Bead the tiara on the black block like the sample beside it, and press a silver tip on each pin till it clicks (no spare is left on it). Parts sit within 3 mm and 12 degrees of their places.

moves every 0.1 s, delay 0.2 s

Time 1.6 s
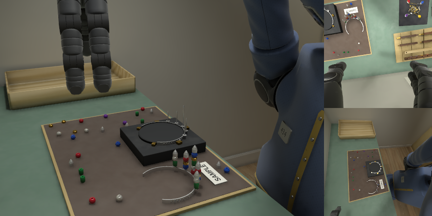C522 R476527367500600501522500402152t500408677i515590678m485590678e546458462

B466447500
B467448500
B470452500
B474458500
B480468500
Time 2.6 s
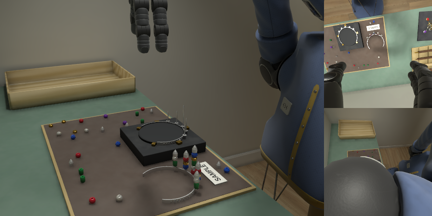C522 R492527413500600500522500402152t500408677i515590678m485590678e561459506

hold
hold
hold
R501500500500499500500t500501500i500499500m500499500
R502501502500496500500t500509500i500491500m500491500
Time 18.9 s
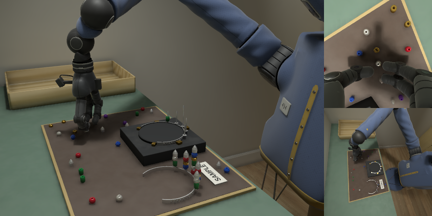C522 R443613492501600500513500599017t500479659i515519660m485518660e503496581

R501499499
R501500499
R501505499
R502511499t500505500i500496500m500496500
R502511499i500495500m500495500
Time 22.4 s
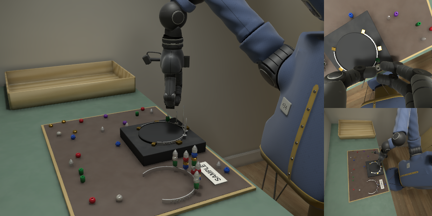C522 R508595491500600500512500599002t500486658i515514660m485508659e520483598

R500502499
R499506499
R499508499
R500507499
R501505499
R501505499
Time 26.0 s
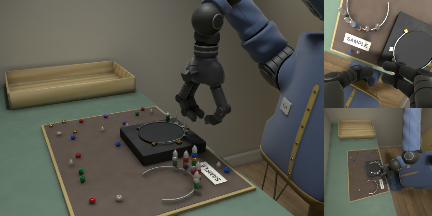C522 R528593457500600501429499571017t500479658i515519660m485519660e521473565

R515518478500481500500e495504472
R514521480500481500500e493506473
R512522482499482500500e493507475
R510522487499483499500e492508480
R507520491499485500500
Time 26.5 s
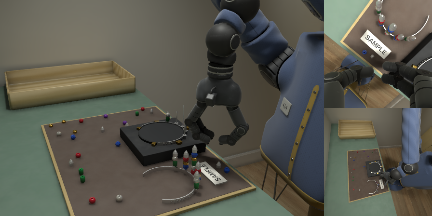C522 R536604446500600501409500543017t500479658i515519660m485519660e519474549

R504514495499489500500
R502508498500493500500
R501504500
R501501499500499500500
hold
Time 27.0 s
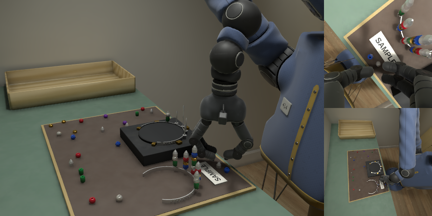C522 R538612443500600500403500523017t500479658i515519660m485519660e517477542

hold
R501506500
R502512501t500505500i500496500m500496500
R501512500t500506500i500495500m500495500
R501507500i500495500
Rt500504500i500495500m500495500
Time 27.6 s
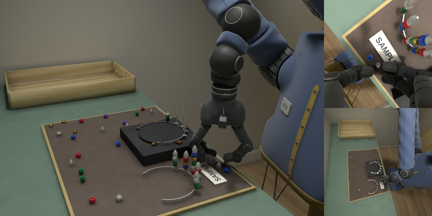C522 R538615443500600500403500523015t500480659i515518660m485518660e515479540

Rt500503500i500495500m500495500
R501499499t500503500i500495500m500495500
R501500499t500498499i500500499m500495500
Rt500502498i500498498m500500499
Rt500506496i500495497m500498498
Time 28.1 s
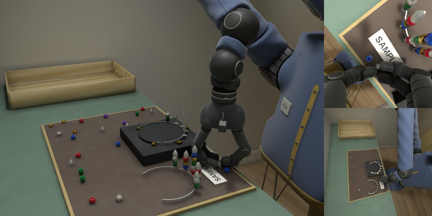C522 R538617443500600500403500523003t500486659i515513661m485510660e514480540

R501498499t500509495i500492496m500496496
R501494500t500509495i500491496m500495497
R500489501t500509495i500490495
R498482504500504500500i500489494
R495477509500508500500t500509495i500488494m500498500e508491520
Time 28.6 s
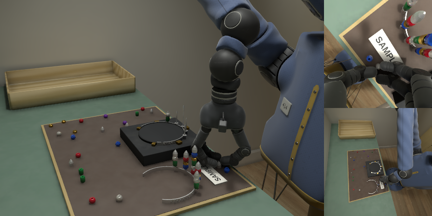C522 R538616443500600500403500523000t500487658i515514661m485505657e515479540

R492476513500513500500
R491477516500517500500
R489479518501519500500
R488480519501519500500t500509495i500486493m500499500
R488482519501519500500
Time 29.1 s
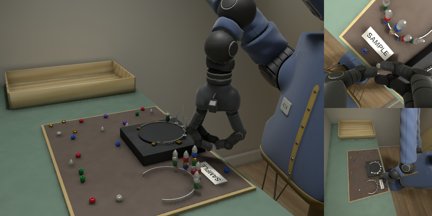C522 R534606449500600499408501539000t500487658i515514662m485503656e518476551

R488483520501519500500
R487484521501518501500e506498528
R487484521500518501500e507498528
R488485522501519500500e505499527
R487486522501519500500e504501526
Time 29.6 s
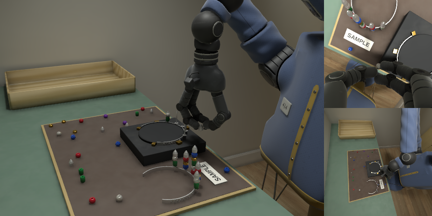C522 R527597460500600500427501568000t500488659i515514662m485502656e519475566

R486488522501519500500e504502526
R486489523501519500500
R486490523501519501500
R486491523500518501500
R486493524500518501500
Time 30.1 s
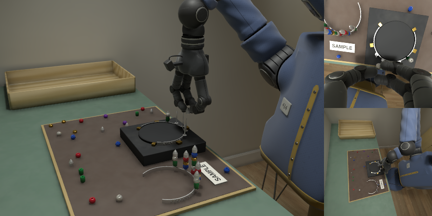C522 R520590472501600500455501589000t500488659i515514662m485502656e522475581

R485496524501518500500e503505524
R486501524501519500500e502506521
R487504522501519500500
R490510517501517500500
R493513511501515501500
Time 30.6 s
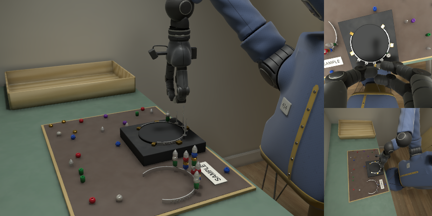C522 R512588485501600499487501599000t500488659i515514662m485502656e524478594

R497512505501511501500
R501507501500507500500
R502503499500503500500
hold
Rt500509495i500485491
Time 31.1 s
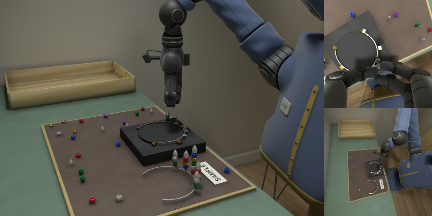C522 R508593491501600500511500599000t500488659i515514662m485502656e521483598

hold
Rt500510494i500484491m500498499
R500501499t500513492i500482489m500496498
R499503499
R499504498t500514492i500481489m500496498
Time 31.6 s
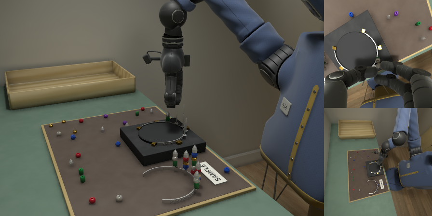C522 R508594491500600500512500599000t500488659i515514662m485502656e520483598

R499504498
R500505499
R501505500
R501505500t500514491i500480487m500496497
R501505499
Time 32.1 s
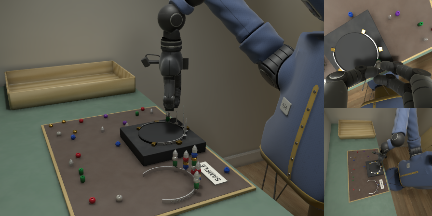C522 R507596490501600500512500599000t500488660i515514662m485501656e519484597

R501506499e499502500
R501506500e498502501
R501507500e496504501
R501508500
Rt500515490i500482492m500496498
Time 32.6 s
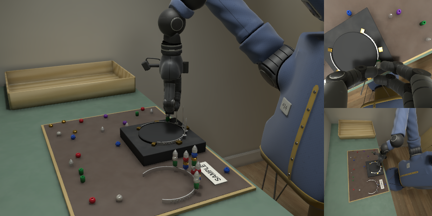C522 R507599490500600500512500599000t500488659i515514662m485501656e518484597

R501507500
hold
hold
hold
R501501500t500508496i500490497m500498499
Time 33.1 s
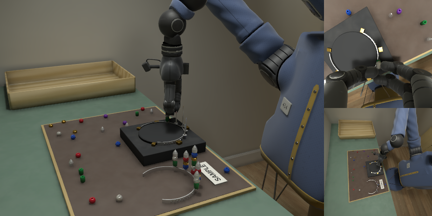C522 R507600490500600500512500599000t500489658i515514660m485501656e518485597

R501498500t500501500i500499500m500499500
R501498500t500499500i500501500m500501500
R501496499t500497500i500503500m500503500
R501489499t500496499i500504500m500504500
R502480497t500493500i500507500m500511501
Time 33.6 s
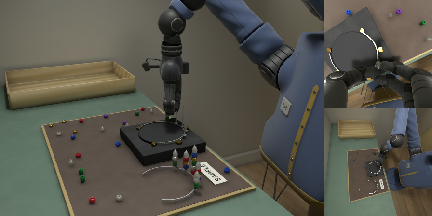C522 R507599490500600500512500599000t500488659i515514661m485501657e518485597

R508470489500499500500i500505499m500514502
R516466478500497500500t500496500i500501500m500512503e514482485
R523476466500495500500e509482472
R528490457500493500500i500498500
R530503455500493500500m500502501
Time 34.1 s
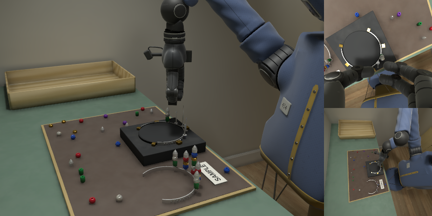C522 R510588486500600500510500600015t500481659i515521660m485515658e522480595

R531510455500493500500
R531515456500493500500e490499455
R530518457499493500500e491501454
R529521458499493499500e489504454
R528524459499492499500
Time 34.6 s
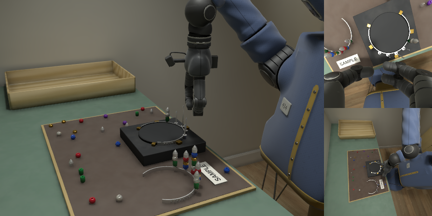C522 R525590463500600501497499600016t500480659i515519660m485519660e520475571

R527527460499492500500
R526530462499493500500
R521531470499494500500
R516529478499494499500e491514468
R510522487499495499500
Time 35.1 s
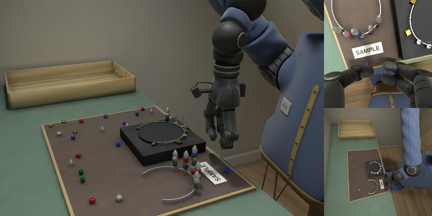C522 R539603442500600501484499599016t500480659i515519660m485519660e516478544

R505514494499497500500
R502506499
hold
R500500499
hold
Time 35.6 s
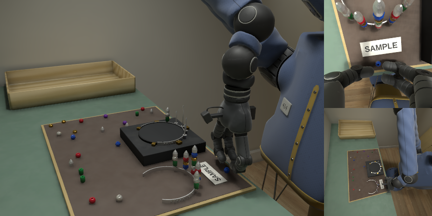C522 R544613436500600500477500597016t500480659i515519660m485519660e514482533

hold
hold
R501500500500495500500
R501502500500489500500
R500507500500487500500
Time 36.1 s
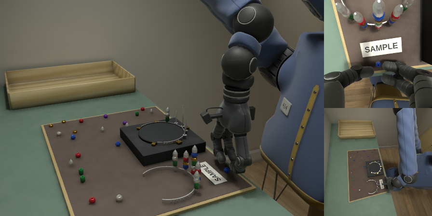C522 R544613436500600500477500597016t500480659i515519660m485519660e513482533

R500511500500488500500t500504500i500495500m500496500
R501510500500492500500t500505500m500495500
R501506500t500505500i500495500m500495500
R501503500t500504500i500495500m500495500
Rt500498500i500499500m500495500
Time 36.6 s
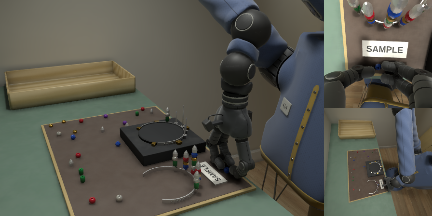C522 R543617436501600500459500591010t500483659i515516660m485516660e512483532

Rt500498500m500495500
Rt500499500m500498500
Rt500503499i500498499m500500499
Rt500505498i500497499m500499499
Rt500504498m500499499
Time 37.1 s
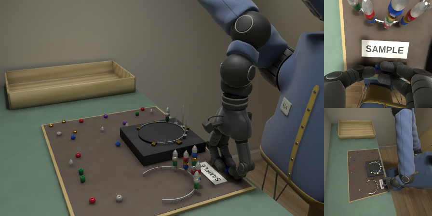C522 R543618437500600500459500591006t500483659i515514660m485510660e512484532

Ri500496499
R501499499m500499499
R501492500
R499483502500501500500
R494473510500504501500e509487523
